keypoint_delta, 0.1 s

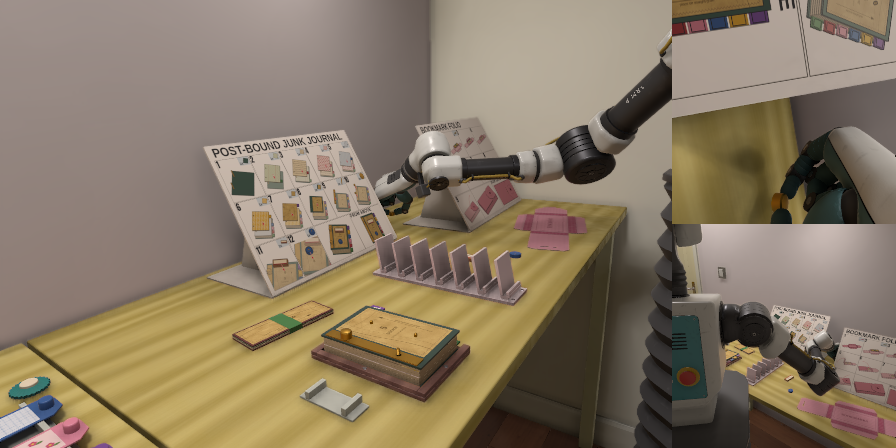R 131 280 1161, 12 83 55, -98 -1 22, 3, tips 18 34 106, 19 58 108, 7 45 64, -10 43 57, -22 41 52. Base. Camera 1092, -1 25 97, 100 5 0

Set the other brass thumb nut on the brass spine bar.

R526494478496500500505500498t501506497i501493497m500500499r500501498l500501500 B500500500
